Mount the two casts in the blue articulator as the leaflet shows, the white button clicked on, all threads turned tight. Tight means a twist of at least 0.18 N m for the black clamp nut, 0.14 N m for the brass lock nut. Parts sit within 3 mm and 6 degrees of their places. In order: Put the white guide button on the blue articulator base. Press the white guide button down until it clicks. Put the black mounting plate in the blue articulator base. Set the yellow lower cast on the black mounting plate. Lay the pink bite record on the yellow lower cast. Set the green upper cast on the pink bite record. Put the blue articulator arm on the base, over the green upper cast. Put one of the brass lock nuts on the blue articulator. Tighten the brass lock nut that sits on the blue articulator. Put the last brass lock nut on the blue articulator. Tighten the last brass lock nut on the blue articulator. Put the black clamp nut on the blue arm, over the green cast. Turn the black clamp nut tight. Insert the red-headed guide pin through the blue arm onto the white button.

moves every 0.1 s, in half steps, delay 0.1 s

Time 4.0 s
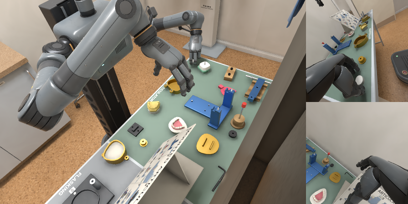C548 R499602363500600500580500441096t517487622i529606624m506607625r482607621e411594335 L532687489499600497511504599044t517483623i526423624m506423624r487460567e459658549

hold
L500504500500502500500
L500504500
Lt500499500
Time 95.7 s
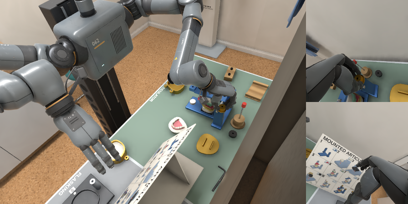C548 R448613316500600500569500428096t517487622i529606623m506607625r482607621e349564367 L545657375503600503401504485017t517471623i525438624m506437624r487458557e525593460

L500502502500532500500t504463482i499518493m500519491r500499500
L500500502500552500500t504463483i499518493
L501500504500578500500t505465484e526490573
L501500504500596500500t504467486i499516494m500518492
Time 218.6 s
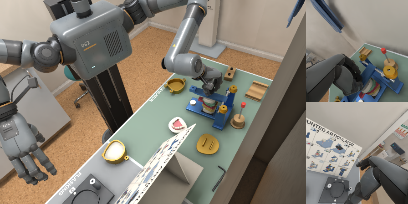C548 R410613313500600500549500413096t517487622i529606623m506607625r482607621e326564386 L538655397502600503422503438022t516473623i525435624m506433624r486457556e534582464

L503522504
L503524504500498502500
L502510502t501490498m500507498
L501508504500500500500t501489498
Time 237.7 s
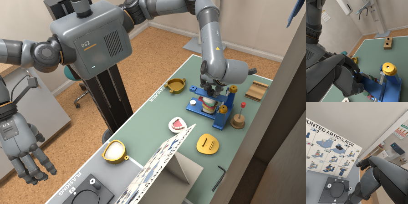C548 R410613313500600500549500413096t517487622i529606623m506607625r482607621e326563386 L539657397497600502549503413035t516479623i526428624m506427624r487459560e532587454

L501500504500386502500r500500504
L499498504500384500500r500500503e518488572
L498500502500386500500
L498498502498386500500e508474600
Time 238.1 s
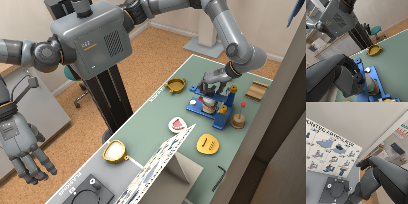C548 R410613313500600500549500413096t517487622i529606623m506607625r482607621e326563386 L539657397496600500598504482036t516480623i526427624m506427625r487460566e535586465

L498500502498384500500
L496498503498386500500
L496498503498390500500e481470599
L496500503498402500500
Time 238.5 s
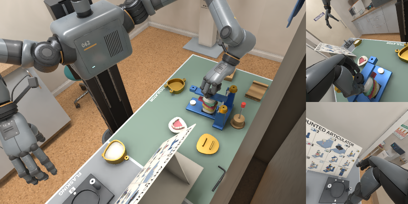C548 R410613313500600500549500413096t517487622i529606623m506607625r482607621e326563386 L539657398497600497577504564036t516480623i526427624m506427625r487460567e535581487

L496500501500414500500
L498500500500424500500e478474545
L498500498498436498500
L496498499498454498500e490498528
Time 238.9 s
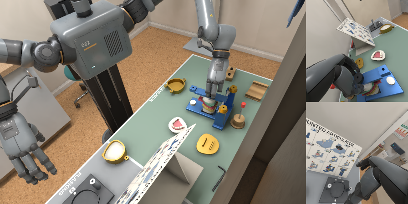C548 R410613313500600500549500413096t517487622i529606623m506607625r482607621e326563386 L539657398499600497524503597036t516480623i526427624m506427625r487460567e530575501

L494498499498478500500
hold
hold
hold
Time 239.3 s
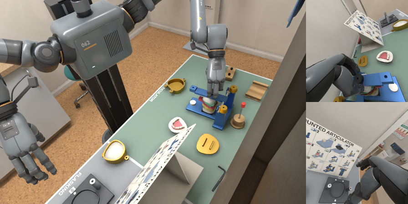C548 R410613313500600500549500413096t517487622i529606623m506607625r482607621e326563386 L538657398499600496509504599036t516480623i526427624m506427625r487460567e529575504

Lt501496500i500503500m500505499
L498498502500502498500t501495500i499509500m500506499
Li500504500
L500500500500502500500t500496500i500504500m500504500
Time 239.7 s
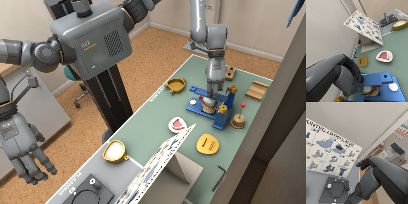C548 R410613313500600500549500413096t517487622i529606623m506607625r482607621e326563386 L538657398500600496510504599028t517476623i525432624m506432624r487460567e529575504

L500500500500504500500t500495499m500502500
Lt501483495i499508498m500507497r500500497
L500504500500502500500t503473491i499512496m500511495
L500508500500506500500t503469488i499515495m500514494r500500497
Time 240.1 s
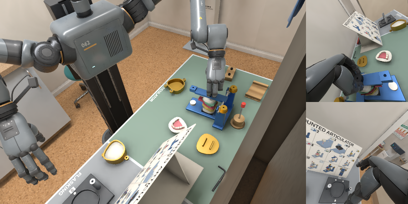C548 R410613313500600500549500413096t517487622i529606623m506607625r482607621e326563386 L538657398500600496512504599023t517473623i525434624m506434624r487460565e529575504

L500508500500516500500t503468488i499516495m500515494r500500497
L502508500500530502500t504464485i499518494m500517493r500500497
L502508500502550502500t505462482i498519493m500519491r500500497e515520476
L502508500502568500500t505463483m500518492r500500497e522534467
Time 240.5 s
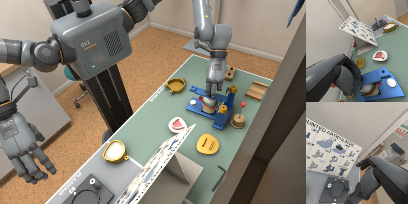C548 R409613313500600500549500413096t517487622i529606623m506607625r482607621e326563386 L538657398499600496529504596021t517472623i525435624m506434624r487459561e530575503

L502506500500580502500t504466485i499517494m500517493
L502506498498592502500t504469488i499515495m500516494r500499497
L502506498498602502500t503472489i499514495m500514494
L502506498500606500500t503474491i499513496m500513495e515526401
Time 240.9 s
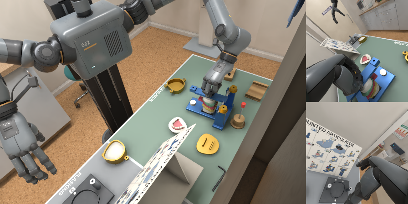C548 R410613313500600500549499413096t517487622i529606623m506607625r482607621e326563386 L539657398497600496580505560021t517472623i525435624m506434624r487459558e535582492

L502506498500606500500t502476491i499512496m500512495r500499499
L501506496502608500500t502477492
L502506498502606500500t502478493i499511497r500499499e491522404
L502506498500606500500t502476492i499512496e484508413
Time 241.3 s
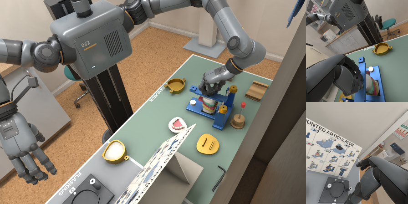C548 R410613313500600500549500413096t517487622i529606623m506607625r482607621e326563386 L539657398495600499599504484021t517472623i525435624m506434624r487458557e536588472

L500506498500606498500t502474491i499513496m500513495e484504426
L500506498502606498500t503473490e482500444
R502500500 L500506498502606498500t503471489i499514496m500514494
L500506498500606498500e491494481
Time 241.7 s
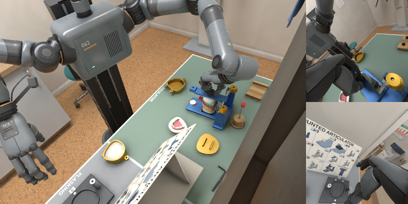C548 R410613313500600500549500413096t517487622i529606623m506607625r482607621e326563386 L539657397496600502557504418021t517472623i525435624m506434624r486457556e533589457

R502500500 L500506498500600500500
L498506500502578500500e493478495
L498506500502550500500
L500506500500524500500t503472490i499513496
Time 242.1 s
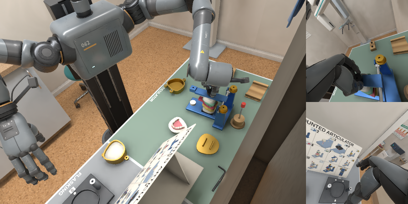C548 R410613313500600500549500413096t517487622i529606623m506607625r482607621e326564386 L539657397498600504496504400021t517472623i525435624m506434623r486457556e531586454

hold
L500506502500502500500
Lt503473490m500513495
L500504500t501482495i499508498m500508497e497494496
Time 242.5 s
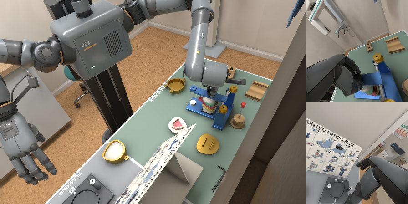C548 R410613313500600500549500413096t517487622i529606623m506607625r482607621e326564386 L539657397498600503489503401021t517472623i525435624m506434623r486457556e531585454

L500500500500498500500t500496499i500502499m500502499
L500498500500494500500t500501500i500499500m500499500
L500498500500490500500t500501500i500499500m500499500
R498500500 L500498500500482500500t500501500i500498500m500498500
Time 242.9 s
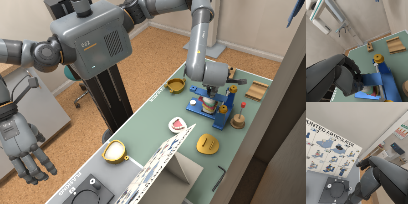C548 R410613313500600500549500413096t517487622i529606623m506607625r482607621e326563386 L539657397498600503493503400025t517475623i525434624m506432624r486457556e531584454

R498500500 L500498500500462500500t500502500i500498500m500498500
L500500500500438500500t500505500i500495500m500496500r500501503
L502500502500410500500t500504500i500495500m500496500r500502506e502506500
L502500502500392502500i500495500r500502508
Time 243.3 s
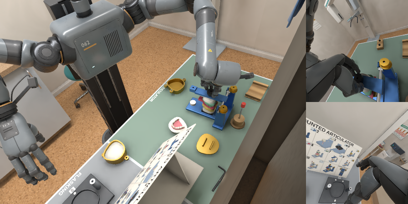C548 R410613313500600500549500413096t517487622i529606623m506607625r482607621e326563386 L539657397497600503530503405032t517478623i526430624m506429624r487458558e531586453

L501500504500388502500i500498500m500499500r500501506e513500533
L501500504500386502500r500500504
L501498504500384500500r500500503
L499500504500384502500t500500501e514480587
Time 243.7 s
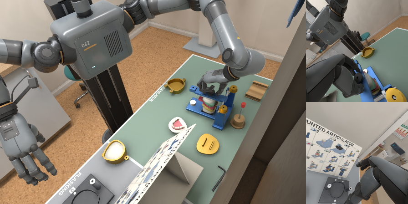C548 R410613312500600500549500413096t517487622i529606623m506607625r482607621e326563386 L539657397496600500592504460036t516479623i526427624m506427624r487460565e533586460

R500500502 L499500504500384502500m500500501
L498498502500384500500
L496498503500384500500e489468611
L496498503498390500500
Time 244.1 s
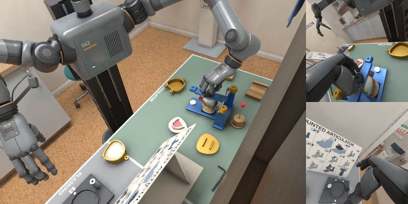C548 R410613313500600500549500413096t517487622i529606623m506607625r482607621e326563386 L539657398497600498589504546036t516479624i526427624m506427625r487460567e535581481

L496500501498406500500
L496502501500420498500
R500500498 L498502500500428498500e478474545
L498500498498438498500
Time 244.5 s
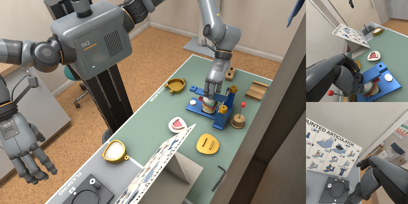C548 R410613313500600500549500413096t517487622i529606623m506607625r482607621e326563386 L539657398499600497538503592036t516479624i526427624m506427625r487460567e531576498

L496498499498450500500e490498528
L494498499498474500500
hold
hold
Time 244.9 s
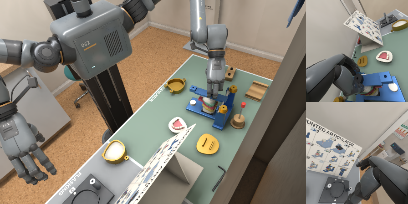C548 R410613313500600500549500413096t517487622i529606623m506607625r482607621e326563386 L538657397499600496510504599036t516479624i526427624m506427625r487460567e529574504

L500500500500500500500
hold
hold
Lt500496500i500502501m500504500
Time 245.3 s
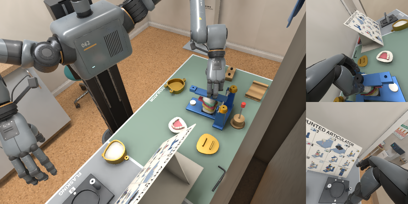C548 R410613313500600500549500413096t517487622i529606623m506607625r482607621e326563386 L538657397499600496509504599036t516479624i526427624m506427625r487460567e529574504

L500500502500502500500t500494500i499507501m500506500
Li500504500
L502500500500502500500t500494500i499507500m500506500
Lt501493498i500504499m500503499
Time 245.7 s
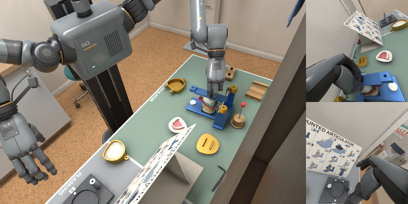C548 R410613313500600500549500413096t517487622i529606623m506607625r482607621e326563386 L538657398499600496510504599026t517475624i525432625m506432625r487460567e529574504

L500500500500502500500t502482494i499509497m500508496r500500497
L500504500500504500500t503474491i499511496m500511495
L500508500500506500500t502477493i499510497r500500497
L502506500500516500500t502475492i499511497m500511496r500500497
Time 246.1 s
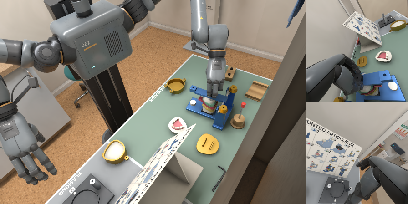C548 R410613313500600500549500413096t517487622i529606623m506607625r482607621e326563386 L538657398499600496513504599022t517473623i525434624m506434624r487460564e529574504

L502506500500530500500t503471489i499513496m500513494r500500497
L502506500502550500500t503469487i499515495m500515493r500500497e515522478
L502506500500568500500t503468487r500500497
L502506500500580502500t503470488m500515494
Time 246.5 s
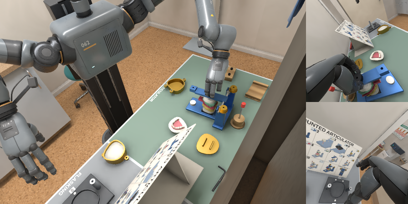C548 R409613313500600500549500413096t517487622i529606623m506607625r482607621e326563386 L539657398499600496541504591021t517472623i525434624m506434624r487460561e531576501

L502506498500592502500m500514494r500499497
L502506498500602502500t503472490i499514496m500514495
L502506498498606500500t502474490i499513496m500513495
L502506498500608500500t502475491i499512496r500499499
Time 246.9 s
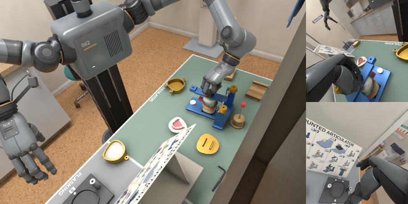C548 R410613313500600500549499413096t517487622i529606623m506607625r482607621e326564386 L539657398496600497590505543021t517472623i525434624m506433624r487459558e536583487

L502506498500606500500t502476491m500512495e498522399
L500506498500608500500t502477492i499511497r500499499
L500506498502606500500e484512413
L500504498502606498500t502475491e482504426
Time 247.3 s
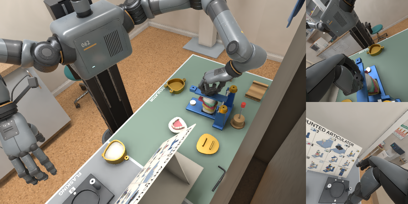C548 R410613313500600500549500413096t517487622i529606623m506607625r482607621e326563386 L539658398495600499594504465022t517472623i525434624m506433624r486458557e536588467

L500504498500608498500
L500506500500608498500i499512496e487498463
L500506500502606498500
L498504500502598498500t502474490i499513496m500513495
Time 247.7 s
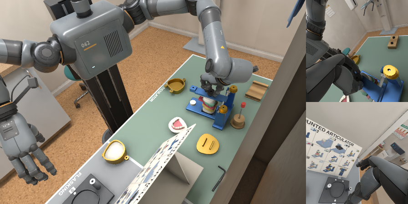C548 R410613313500600500549500413096t517487622i529606623m506607625r482607621e326563386 L539658397496600502539503408022t516472623i525434624m506433624r486457556e532588455

L498504500500576500500t503473490e498488502
R504500501 L500504502500552500500e496478503
L500504502500526498500
R500500500
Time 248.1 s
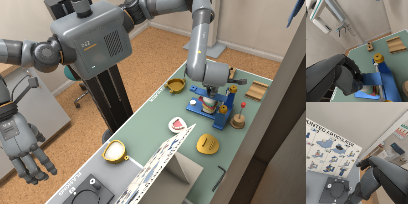C548 R410613313500600500549500413096t517487622i529606623m506607625r482607621e326564386 L539658397498600503490503401021t516472623i525434624m506433624r486457556e531586454

hold
hold
L500500502502498500500t502481494i499508498m500509497
L500496500502496500500t500496499i500502499m500502499
L500496500500492500500t500501500i500499500m500499500
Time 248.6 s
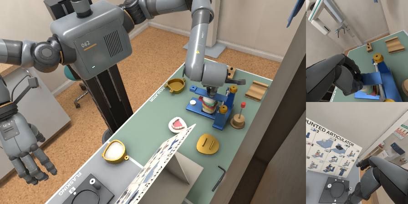C548 R410613313500600500549500413096t517487622i529606623m506607625r482607621e326564386 L539658397498600504490503401022t516472623i525434624m506433624r486457556e531585454

L500498500500484500500t500501500i500499500m500499500
L500498500500466500500t500501500i500498500m500499500
R498500500 L500498500500444500500t500502500i500498500m500498500
L502500502500416500500t501505500i500495500m500496500r500501502e502506500
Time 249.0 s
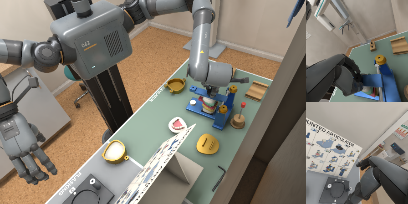C548 R410613313500600500549500413096t517487622i529606623m506607625r482607621e326564386 L539657397498600504505504400026t516474623i525432624m506431624r486457556e531586454

L502502502500396502500i501494500m500495499r500501505
L502500502500386502500m500498500r500500506e510502531
L501500504500384502500i500499500r500501505
L499498504500384500500i500501501r500501505e518490570
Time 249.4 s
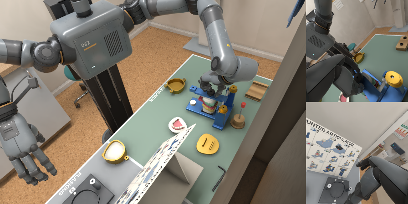C548 R410613312500600500549500413096t517487622i529606623m506607625r482607621e326563386 L539657397496600502571504429036t517479623i526426624m506426624r487458561e533587456

L499498504500384500500r500501504
L498498502500384502500e510478600
L498500502498386502500r500500502
L498500502498384500500e491468610
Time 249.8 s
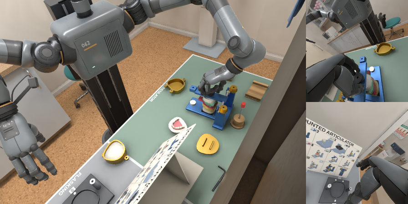C548 R410613313500600500549500413096t517487622i529606623m506607625r482607621e326564386 L539657397496600499599504510036t517479623i526427625m506427624r487459566e536584474

L497500505500386500500
L496498503500402500500
L496500501500416498500e479476565
L498502500500424498500
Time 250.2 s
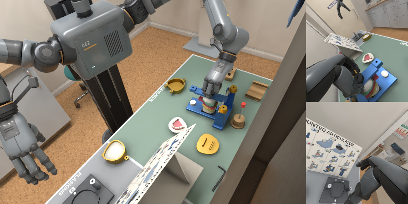C548 R410613313500600500549500413096t517487622i529606623m506607625r482607621e326564386 L539657398497600497559504580036t517479623i526427625m506427624r487459567e533578495

L498500498498436498500
R500500500 L496500499498448498500
L494498499498470500500
L496498501498490500500
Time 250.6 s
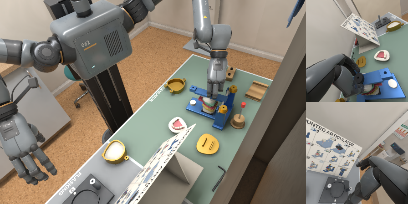C548 R410613313500600500549500413096t517487622i529606623m506607625r482607621e326563386 L539657398500600497514503599036t517479623i526427625m506427624r487459567e529575503

L500500500
hold
Lt500499500i500504499m500502500
Lt500496500i499506499m500505500
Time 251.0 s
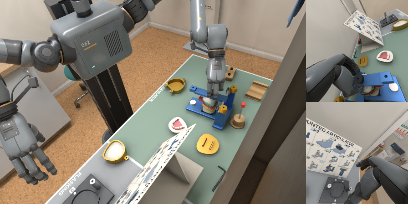C548 R410613313500600500549500413096t517487622i529606623m506607625r482607621e326563386 L538657397500600496509504599036t517479623i526427625m506427624r487459567e529575504

L498498500
L498498500500502500500t500496500i500504500m500505500
L500498500t500501500i500503500m500505500
L500500500500502500500t500498500i500499500m500501500
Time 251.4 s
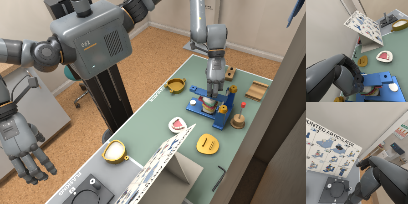C548 R410613313500600500549500413096t517487622i529606623m506607625r482607621e326563386 L538657398500600496510504599027t517476623i525433624m506432624r487459567e529575504

L500500500500504500500t501484496i500506498m500506497r500500498
L500504500t503471491i499512497m500511495r500500497
L500508500500504500500t504468488i499514496m500514494
L502506500500510500500t504467487i499515495m500515493r500500497
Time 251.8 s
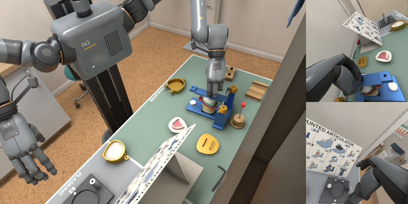C548 R410613313500600500549500413096t517487622i529606623m506607625r482607621e326563386 L538657398500600496512504599022t517474623i525435624m506434624r487459565e529575504

L502506500500520500500t504464485i499517494m500517493r500500497
L502508500502540500500t504463483i499518493m500518491
L502506500502558500500t504464484i499517494m500517492r500500497
L502506500500556502500t503467486i499516494m500516493
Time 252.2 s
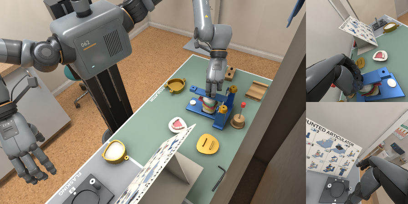C548 R409613313500600500549500413096t517487622i529606623m506607625r482607621e326563386 L538657398500600496529504596021t517472623i525435624m506434624r487459562e530576502

L502506500498540502500t503470488i499514495m500515494r500500497
L500506498500522500500t503472490i499513496m500513495r500499497
L500506498500508500500t502474491i499512496m500512495
Lt502476492i499511497
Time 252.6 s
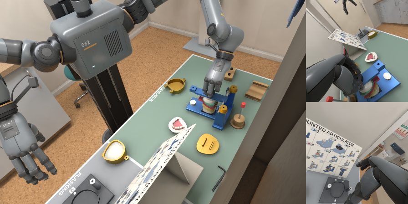C548 R410613313500600500549500413096t517487622i529606623m506607625r482607621e326563386 L538657398498600496556505583021t517472623i525435624m506434624r487459558e533578497

Lt502477492i499510497m500511496r500499499
Lt502478493
L500500500t502477492r500499499
L500496500500498500500t502474491i499512496m500512495
L500496498500482500500
